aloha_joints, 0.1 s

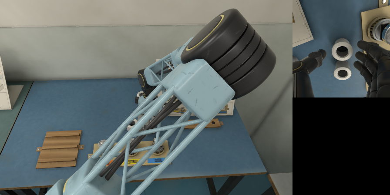R joints 65 52 48 114 -59 43 -143, 587 -273 71, 0 0 -100, -96 27 0, 73, tips 0 -50 176, 30 47 178, 0 47 178, -30 46 178. Torso joints 542. Base. Camera -16 -194 873, 69 -7 -72, -8 -100 2
[1.127, 0.900, 0.844, 1.996, -1.035, 0.753, -2.496, 0.48, 0.000, -0.050, 0.176, 0.030, 0.047, 0.178, 0.000, 0.047, 0.178, -0.030, 0.046, 0.178, 0.542, 0.000, 0.000, 0.000]

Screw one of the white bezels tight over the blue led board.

[1.114, 0.914, 0.823, 1.995, -1.054, 0.736, -2.481, 0.48, 0.000, -0.049, 0.176, 0.030, 0.047, 0.178, 0.000, 0.047, 0.178, -0.030, 0.047, 0.178, 0.542, 0.000, 0.000, 0.000]
